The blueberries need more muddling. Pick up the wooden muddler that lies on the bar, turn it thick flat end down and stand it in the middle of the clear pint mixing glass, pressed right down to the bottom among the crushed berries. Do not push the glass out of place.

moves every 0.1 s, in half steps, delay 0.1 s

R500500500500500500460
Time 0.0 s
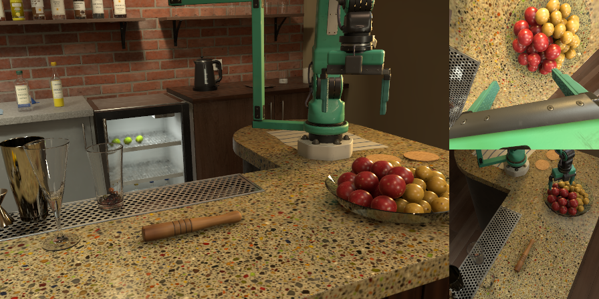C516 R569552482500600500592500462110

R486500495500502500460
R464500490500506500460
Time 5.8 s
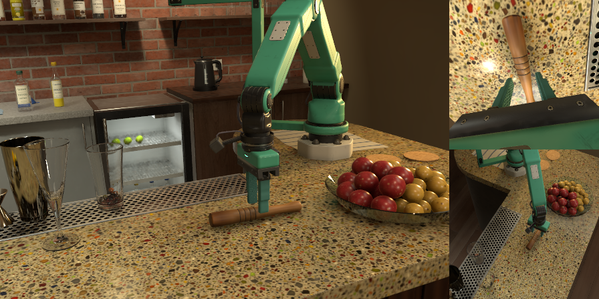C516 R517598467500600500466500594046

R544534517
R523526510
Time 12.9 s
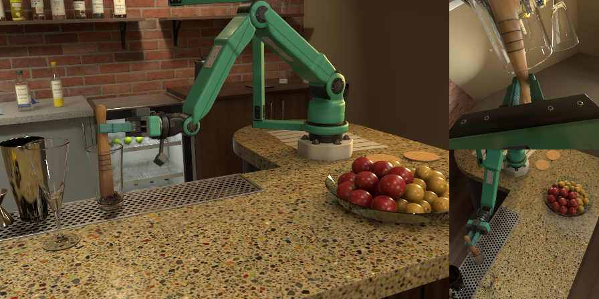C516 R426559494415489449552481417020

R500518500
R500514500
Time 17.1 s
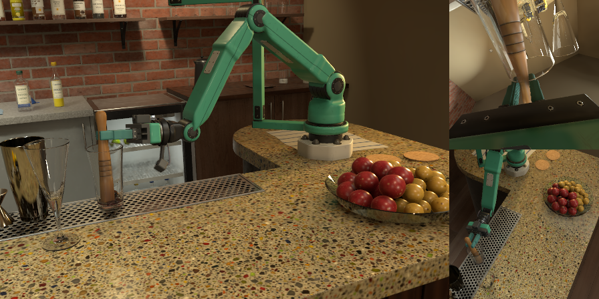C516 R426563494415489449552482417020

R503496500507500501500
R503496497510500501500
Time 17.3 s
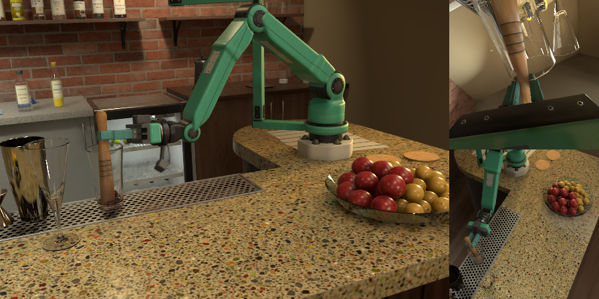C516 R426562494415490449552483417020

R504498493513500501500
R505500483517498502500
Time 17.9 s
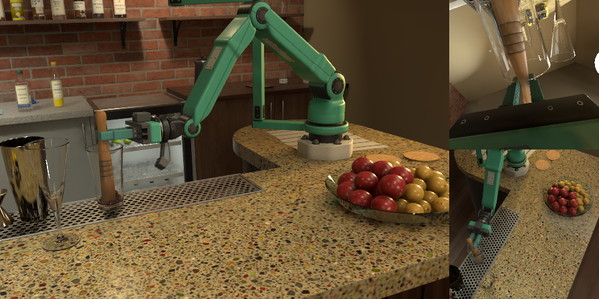C516 R427562490416496447554495416020

R502510486510498501500
R501512493
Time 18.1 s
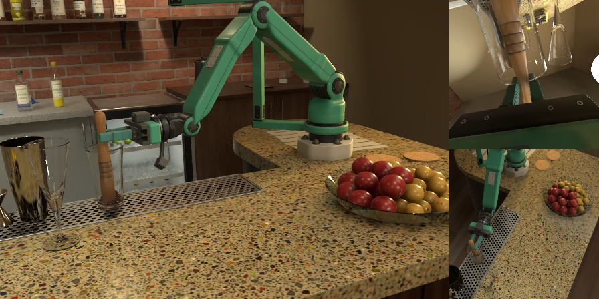C516 R427562488416498446554499416020

R500512497
hold
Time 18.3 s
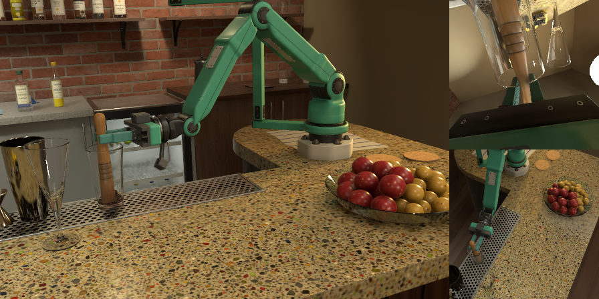C516 R427563488416498446554500416020

hold
hold
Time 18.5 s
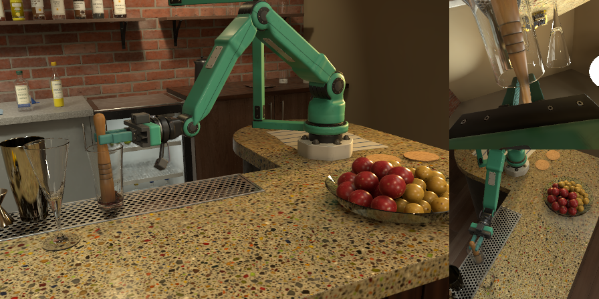C516 R427563487416498446554500416020

R500506500501500498540
R500502500500500500540
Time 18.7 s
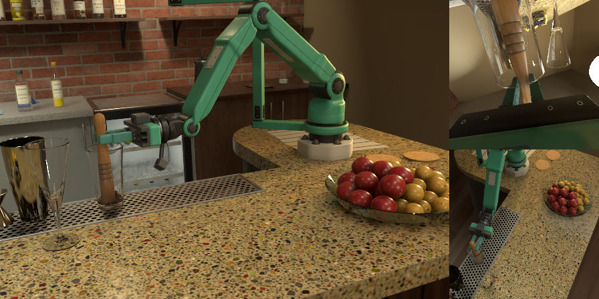C516 R427563487416498446554500416020

R500500500500500500540
R502496501500500500540
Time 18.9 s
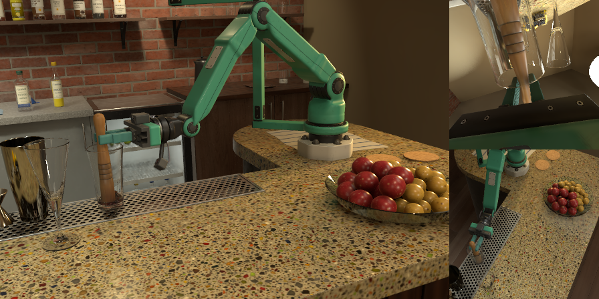C516 R427563487416499446554500416039

R510494506500500500522
R524496516
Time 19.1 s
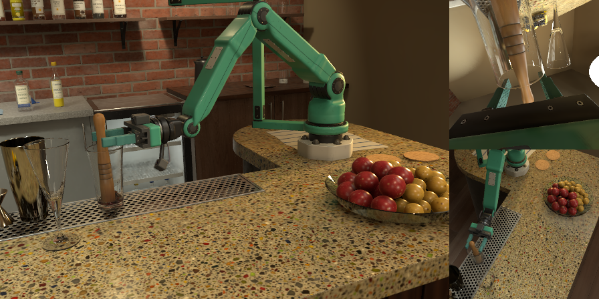C516 R427563487416498446554500416065

R543492530
R559486539
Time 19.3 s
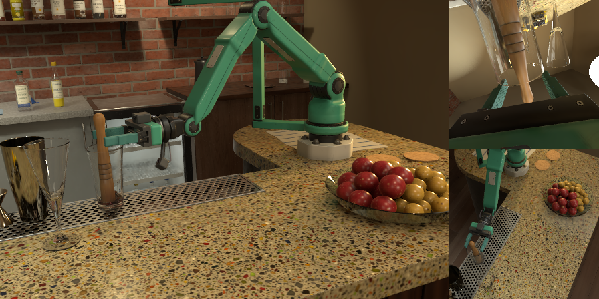C516 R429563489416498446554500416071

R570474548
R574464549
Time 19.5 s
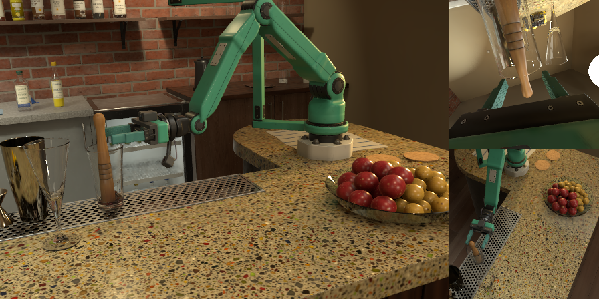C516 R434562492416498446554500416071

R565456544
R553454536
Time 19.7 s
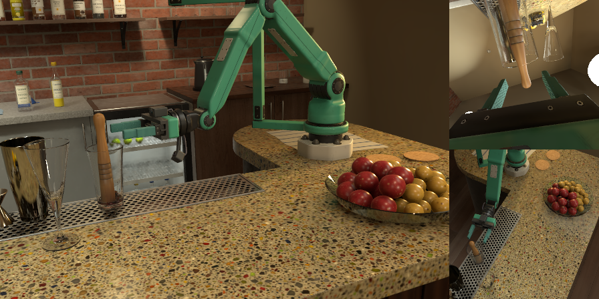C516 R440559496416498446554500416071

R538460526
R527468518
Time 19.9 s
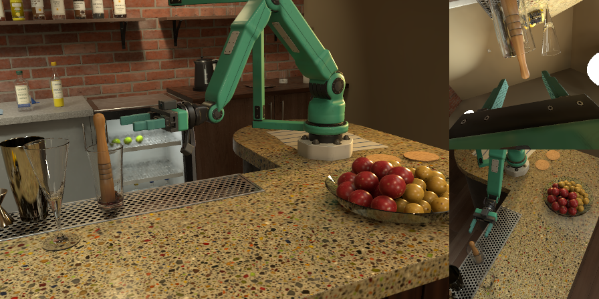C516 R444555499416498446554500416071

R515480510
hold
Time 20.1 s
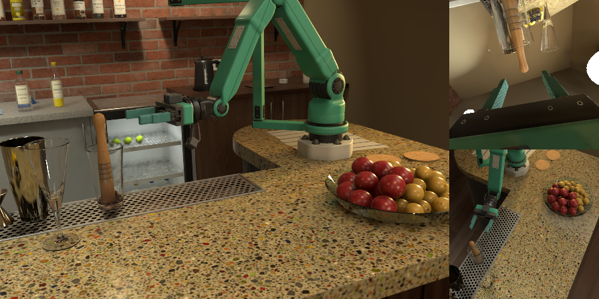C516 R446553500416498446554500416071

hold
hold
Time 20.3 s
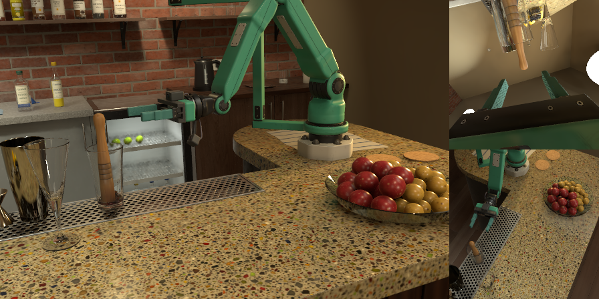C516 R446552500416498446554500416071

hold
hold
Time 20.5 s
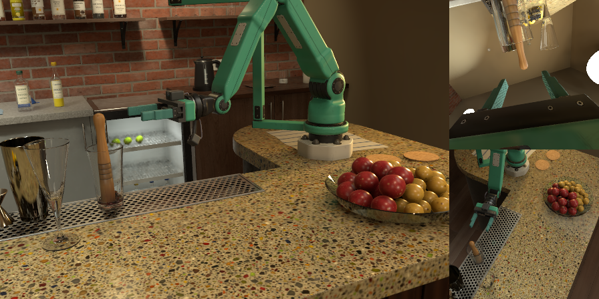C516 R446552500416498446554500416071

hold
hold
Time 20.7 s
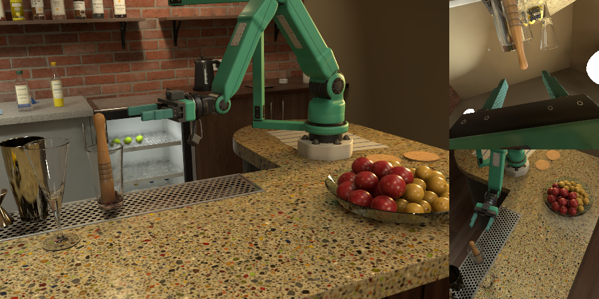C516 R446552500416498446554500416071

hold
hold
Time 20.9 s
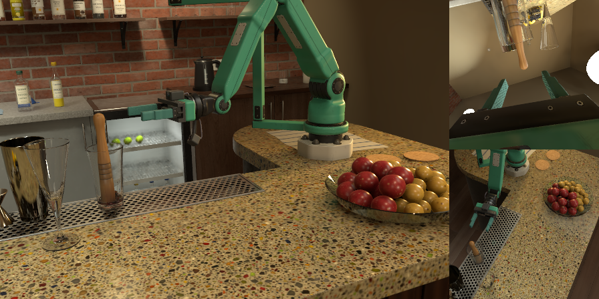C516 R446552500416498446554500416071

hold
hold
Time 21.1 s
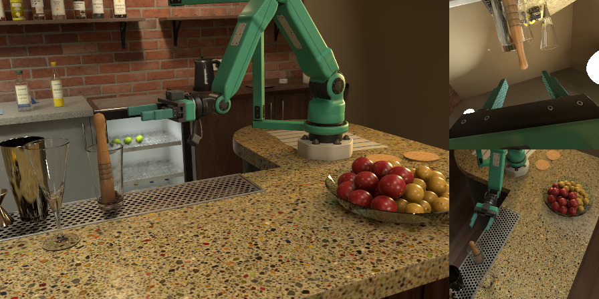C516 R446552500416498446554500416071

hold
hold
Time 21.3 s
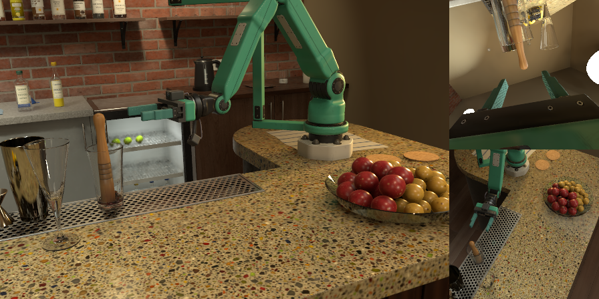C516 R446552500416498446554500416071

hold
hold
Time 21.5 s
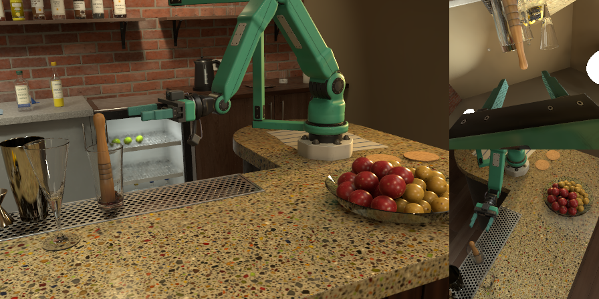C516 R446552500416498446554500416071

hold
hold
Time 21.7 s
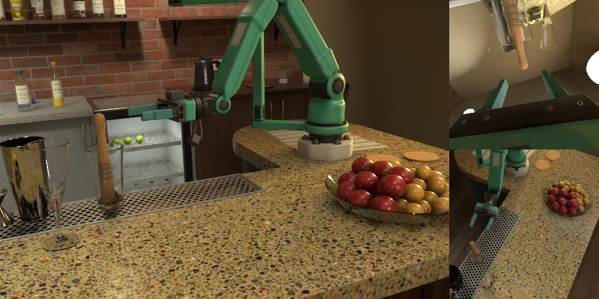C516 R446552500416498446554500416071

done
